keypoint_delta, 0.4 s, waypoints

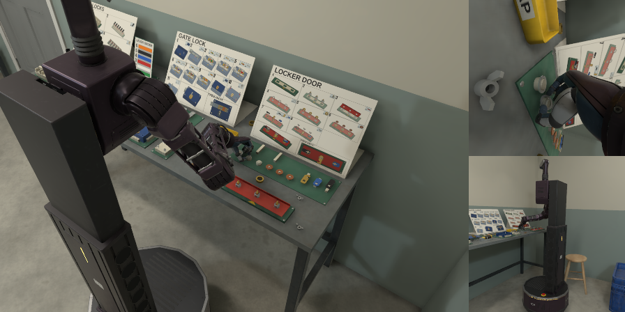R 55 994 1053, 53 78 -33, 51 1 86, 12, tips 14 21 90, 14 56 92, 5 37 58, -8 33 52, -17 33 47. Base. Camera 1803, 0 68 73, 100 0 0

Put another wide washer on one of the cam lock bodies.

R501495499506501510493501489t500503499i501496499m500500497r500500499l500500498 B500500500
